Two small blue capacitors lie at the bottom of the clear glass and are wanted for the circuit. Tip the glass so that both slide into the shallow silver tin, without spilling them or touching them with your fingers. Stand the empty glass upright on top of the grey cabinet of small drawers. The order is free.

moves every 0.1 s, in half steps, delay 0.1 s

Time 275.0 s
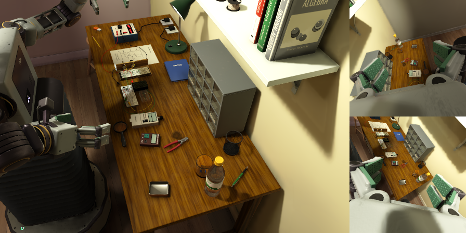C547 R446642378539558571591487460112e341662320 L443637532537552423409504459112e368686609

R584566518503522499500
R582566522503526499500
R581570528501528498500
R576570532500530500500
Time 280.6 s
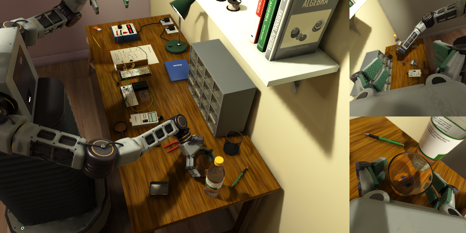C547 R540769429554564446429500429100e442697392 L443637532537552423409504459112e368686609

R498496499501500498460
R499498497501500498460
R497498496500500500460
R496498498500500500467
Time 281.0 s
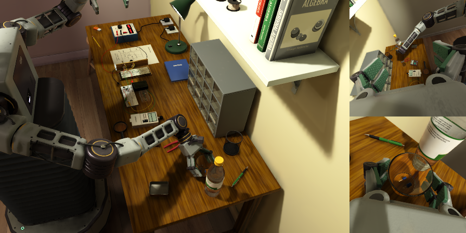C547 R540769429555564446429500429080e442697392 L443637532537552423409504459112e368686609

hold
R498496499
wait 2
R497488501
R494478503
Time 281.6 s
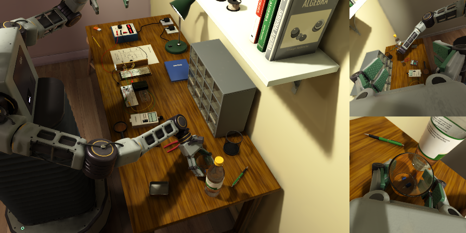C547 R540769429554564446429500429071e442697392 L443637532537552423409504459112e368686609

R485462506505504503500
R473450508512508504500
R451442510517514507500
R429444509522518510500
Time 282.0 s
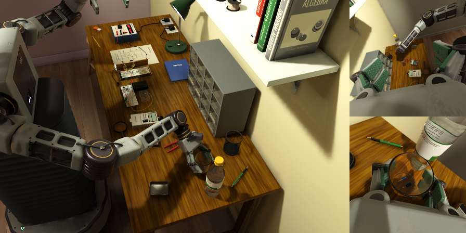C547 R537763430552567447428502431071e442695389 L443637532537552423409504459112e368686609

R412454507525518509500
R404464500526520507500
R399474498527520508500
R398478495527520508500
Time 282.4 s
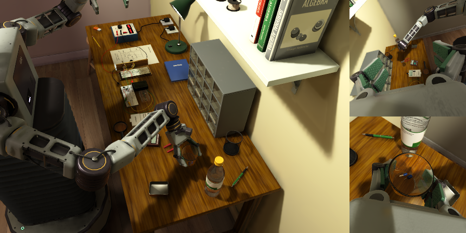C547 R520754432542578454420509441071e439692377 L443637532537552423409504459112e368686609

R399486489526520507500
R405490487524518506500e470500443
R416496486522516505500
R433498489518514505500
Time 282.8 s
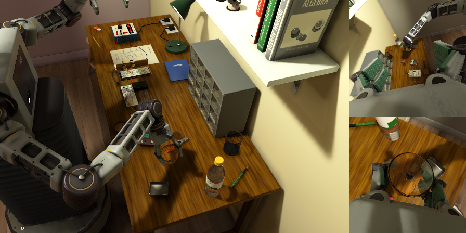C547 R499751431534587465412516455071e433693362 L443637532537552423409504459112e368686609

R453504490512510504500
R473504495508506502500
R488504498
hold
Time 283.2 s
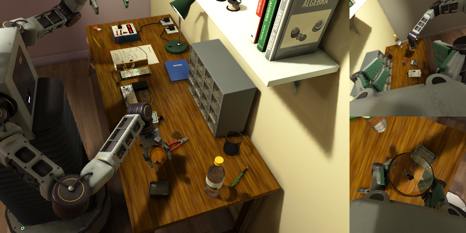C547 R490751429530591471409518462071e428693355 L443637532537552423409504459112e368686609

hold
hold
R498498499504500500500
R498502499509500500500
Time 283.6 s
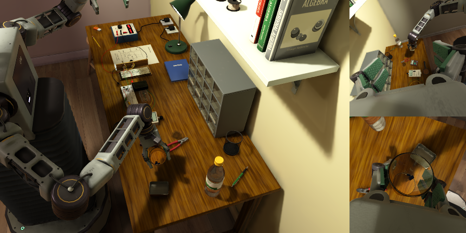C547 R489752429529591472409518463071e428693355 L443637532537552423409504459112e368686609

R497508496516500500500
R498514495522502501500
R499522493530502503500
R500526491535502503500
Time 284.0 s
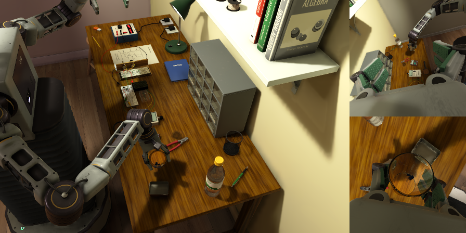C547 R489754429529594481408521466071e424694351 L443637532537552423409504459112e368686609

R499526490538502500500
R499524490540502501500
R499522488540502501500
R499520488540502501500
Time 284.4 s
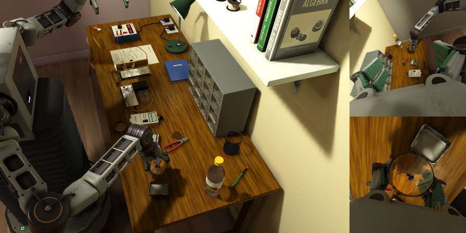C547 R489761427527596506408528474071e416694342 L443637532537552423409504459112e368686609

R499518488540502501500
R500514487540502501500
R499510486538502500500
R498508487538502500500
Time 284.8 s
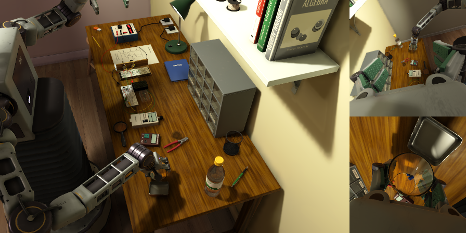C547 R490766424526590536407533486071e407692334 L443637532537552423409504459112e368686609

R499502488535502498500
R499500488530502500500
R499498493521502500500
R498496495514502499500
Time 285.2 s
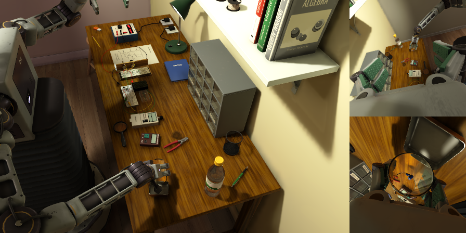C547 R490767422527579555407535495071e400690330 L443637532537552423409504459112e368686609

R498494499510500499500
R496494498506500501500
R498494499504500500500
R498494499504500500500
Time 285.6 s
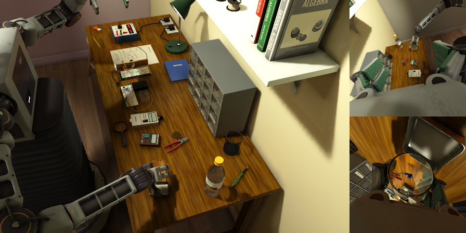C547 R490767422528575560407536498071e398690329 L443637532537552423409504459112e368686609

R498496499504500500500
R497494496504500500500
R496494498505500498500
R498494499505500498500
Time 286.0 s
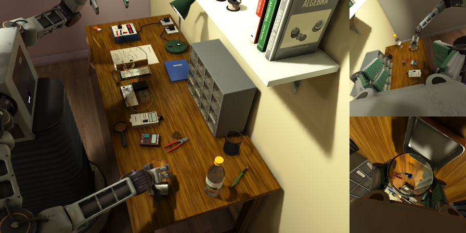C547 R490766421528573562407536499071e398690329 L443637532537552423409504459112e368686609

R497496501504500500500
R498494499504500500500
R498494499504500500500
R498496499504500500500
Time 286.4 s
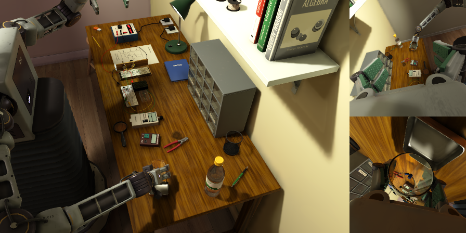C547 R490766421528571565407536501071e397690328 L443637532537552423409504459112e368686609

R498496499504500500500
R496496498504500500500
R496494498504500500500
R498494499505500498500
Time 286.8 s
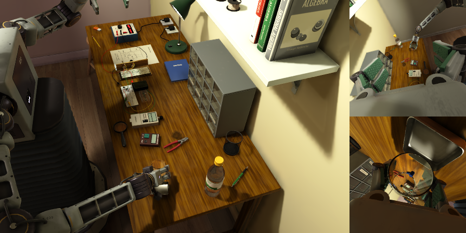C547 R490766421528569567407536502071e397690328 L443637532537552423409504459112e368686609

R498496499505500498500
R498496499506500501500
hold
R498494499504500500500
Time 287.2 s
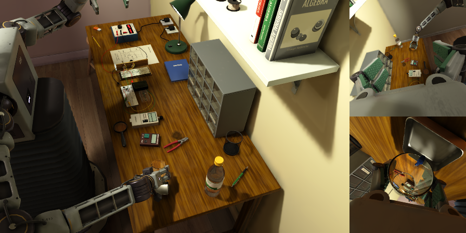C547 R490766420528566570407536503071e396690328 L443637532537552423409504459112e368686609

R496494498505500498500
R496496498505500498500
R496496498504500500500
R498496499504500500500
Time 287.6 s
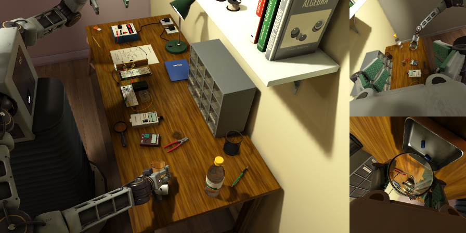C547 R490766420528563572407536504071e396691328 L443637532537552423409504459112e368686609

R498494499504500500500
R498494499504500500500
R498496499504500500500
R498496499504500500500
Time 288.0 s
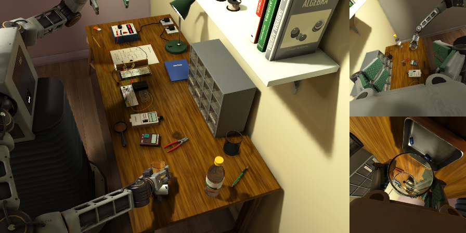C547 R490765420528561574407536505071e395691328 L443637532537552423409504459112e368686609

hold
R498496499503500499500
hold
hold
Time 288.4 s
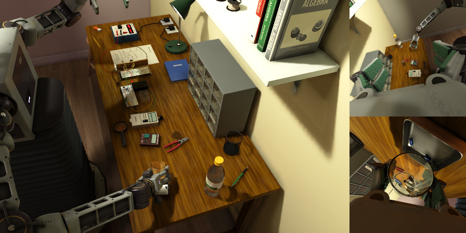C547 R490766420528560575407535506071e395691328 L443637532537552423409504459112e368686609

R497494501
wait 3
R496494503
hold
hold
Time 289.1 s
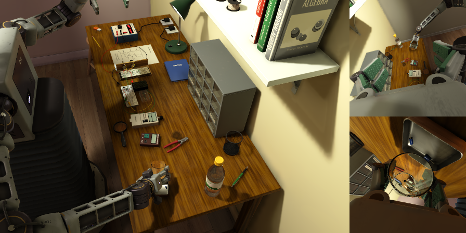C547 R490765420528559576407535506071e395691328 L443637532537552423409504459112e368686609

hold
R499486502
R499474502
R503458504494494494500
R505444507486490488500
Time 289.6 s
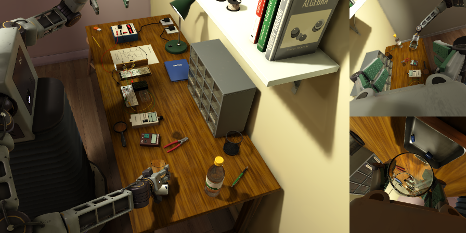C547 R490763420528559576407535506071e395690327 L443637532537552423409504459112e368686609

R508430514482486483500
R514420521479484480500
R519420528478482477500
R523420533477480476500
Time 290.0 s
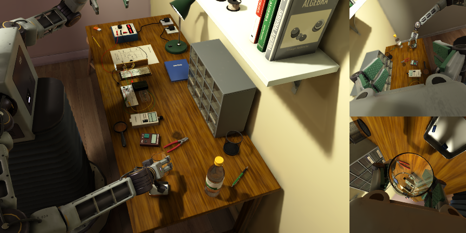C547 R492752422527565571410544495071e396687327 L443637532537552423409504459112e368686609

R526422537476480478500e540502522
R526424537476482478500e542498523
R528426540477482476500e549504531
R529428543477482476500
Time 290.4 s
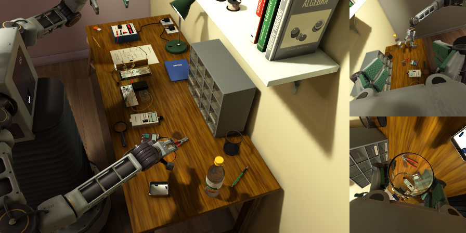C547 R497737429529572563421555473071e403686331 L443637532537552423409504459112e368686609

R533428545477480476500
R534434546476482478500
R537434550477482476500
R537436550477482476500
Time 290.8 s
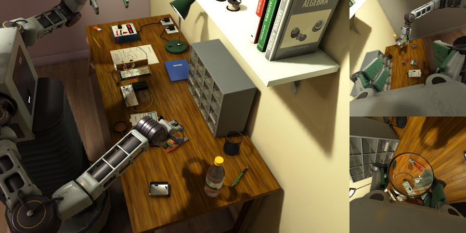C547 R505721439534578553438561450071e414687338 L443637532537552423409504459112e368686609

R537440550477482476500
R537442550477482476500
R539442553477482476500
R541444554476482478500
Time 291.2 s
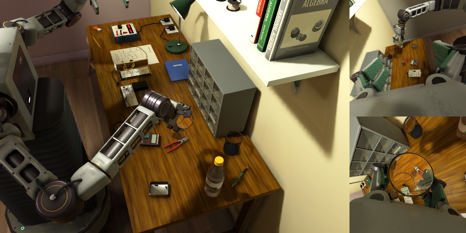C547 R514709450541580544457559432071e426686350 L443637532537552423409504459112e368686609

R543446555476482478500
R544450553477480476500
R544452553477480476500
R545456556477482476500
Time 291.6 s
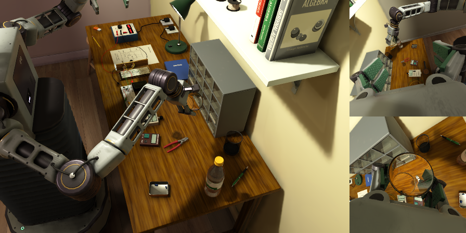C547 R523698461548580536477551417071e436681365 L443637532537552423409504459112e368685609

R546458557477482476500
R548460558477482476500
R550462559477480476500
R550468559477480476500
